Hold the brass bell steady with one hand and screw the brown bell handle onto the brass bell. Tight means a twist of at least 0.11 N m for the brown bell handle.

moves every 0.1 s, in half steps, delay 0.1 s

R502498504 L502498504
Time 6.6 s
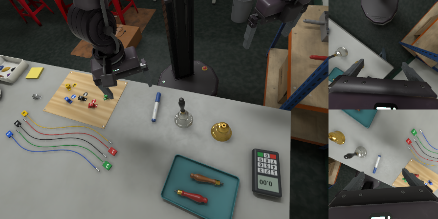C561 R458599322500600500404500473110e417511383 L560595354500600500596500527110e602511414

R500498502
R498496500
R492492498498500498500
R486488495496500498500
R478486495496498496500e494494510 L500500502
R472482493494498494500e489492513
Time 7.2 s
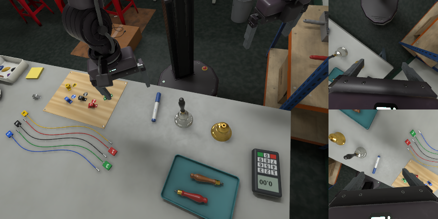C561 R456598321501600499404501473110e416511384 L560595354500600500596500527110e602511414

R467478488494498494500e485494515
R461478488492498494500e483496517
R457476488490498492500e479498521
R453474488491498490500e475500525
R449474487489496489500e473500529
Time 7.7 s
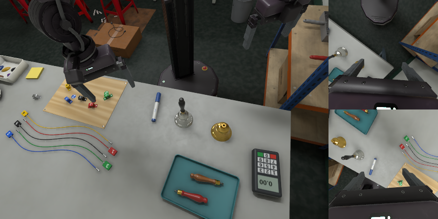C561 R446593318508599493404506471110e410509391 L560596354500600500596500526110e602511414

R444474489489496487500e470504531
R442474491487494485500e468508532
R442478493485492485500e466512536
R444482495483492485500e466516536
R446484497483490483500e466522536
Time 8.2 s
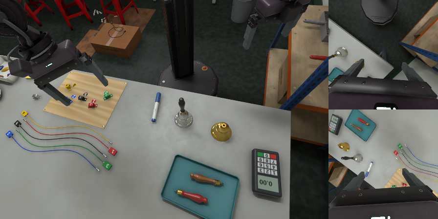C561 R429586314524595481408516464110e397512404 L560596354500600500596500526110e602511414

R450490498481488481500e466528534
R456496498479486481500e466534532
R464502498477484481500e469540528
R472506499475482481500e471546527
R482512497473482483500e475550521
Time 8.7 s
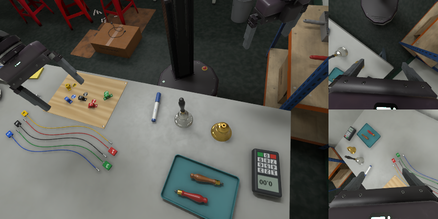C561 R416585312544583467418523448110e388523414 L560595354500600500596500527110e602511414

R494516496473480483500
R506520494473480481500
R516524491473482481500
R529530487475482481500e490566492
R539534486481484481500e495570480
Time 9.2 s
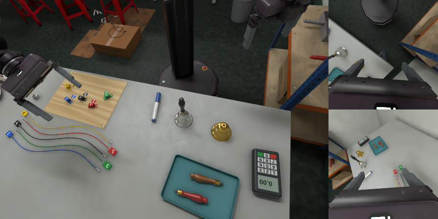C561 R417591309565564459434521428110e383539416 L560595354500600500596500527110e602511414

R551538485487488481500e503568472
R561540483491490480500e508564468
R571540484495490482500e516560461
R589536478499488484500e525558445
R595532479503488486500e529544441
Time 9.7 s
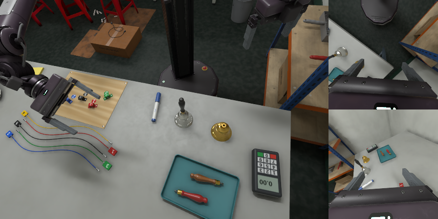C561 R433602303580546462447524419110e386555407 L560595354500600500596500526110e602511414

R595520477500486490500e535530440
R597512479500484494500e541520438
R599504481498484498500e541512438
R597498483498484500500e543502440
R593490485498484504500e545492438
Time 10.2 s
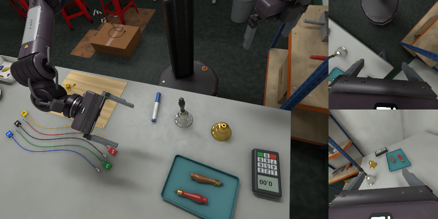C561 R457607296587541474460528413110e394559394 L560596354500600500596500527110e602511414

R585484482496484508500e551484442 L502498504
R577482484496486510500e549478444
R569478485495488512500e547472450
R561472485495488514500e550462454
R551470485495490514500e548460458
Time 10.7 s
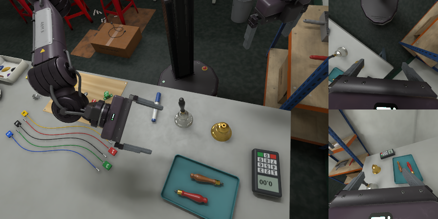C561 R480603291587547485472523407110e406554380 L560595354500600500596500527110e602511414

R541468482493494516500e544460466
R535466482493496518500e546460470
R527464483493496516500e545460476
R521464485493498516500e541458482
R515462483493500516500e539460484
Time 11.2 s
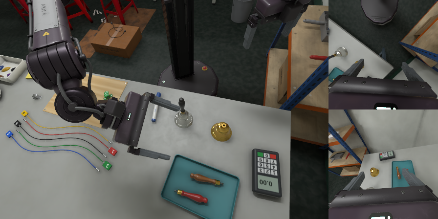C561 R490595285580558488476514404110e417543373 L560595354500600500596500527110e602511414

R511464485493500514500e539466486
R507468486493500514500e535470488
R505468488493502512500e532472492
R502470490496502510500e526474493
R502476494496502508500
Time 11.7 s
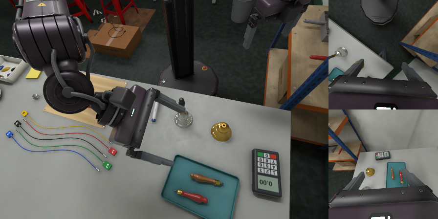C561 R493585280571568484474504404110e424531370 L560595354500600500596500527110e602511414

R502480496496502506500
R502486498498500506500
R500492500498500504500
R502494502
hold
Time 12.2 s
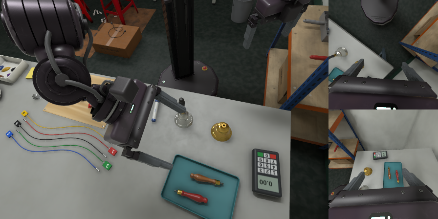C561 R493581278568571481473500404110e426528370 L560595354500600500596500526110e602511414

hold
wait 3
R502496506
R502496508
hold
hold
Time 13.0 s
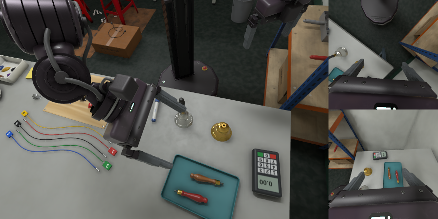C561 R493581279568571481473500404110e426528371 L560595354500600500596500527110e602511414

hold
R504508500500500500460 L498500498498512502482
R508520494500500500460 L496504494494528506500
R515538487500500500460 L493508486488548507500
R519554479 L489510479484568509500
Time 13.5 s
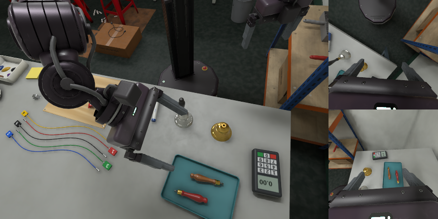C561 R494586277568571481473500404110e429531369 L559596352496600496600504505110e604511415

R523568471 L485510475478584509500e514502509
R526574469500500500460 L483510473474592509500e513500511
R523570473498500500460 L483510471470594504500e515504511
R521560477498502500471 L483510471464594500500e514506509
R515540485 L481508473462594498500e514506507
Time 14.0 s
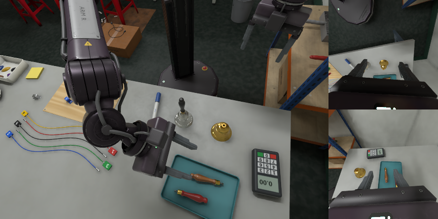C561 R500605268568571482473501404044e444544363 L554600343481596480568498427092e608512419

R508522494 L483508471458592496500e510508504
R502510500 L483510471454588492500e512512503
L483508473453586488500e516526499
L481508471451586486500e520536495
L483510471447584483500e518536495
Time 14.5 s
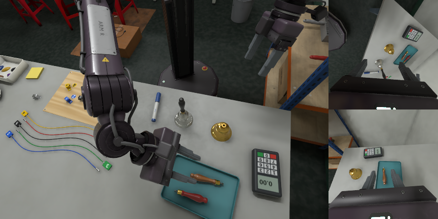C561 R501609266568571481473500404044e449547362 L549603334465586464489458410092e613516420

L483508471443580479500e518538495
L483508471441578477500e512536493
L483508471437576473500e510538493
R500496508 L483508471435572471500e510538493
L483506473433568469500e508540490
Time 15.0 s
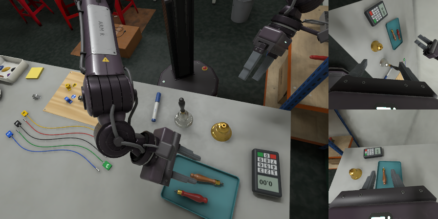C561 R502609266568571481473500404044e449547362 L545605326452573451432434468092e616523420

L483506473432566467500e506540490
L485508473430562464500e505546488
L485506473428556464500e503548488
L485506475430550464500e499540488
L487506479438542467500e495540486
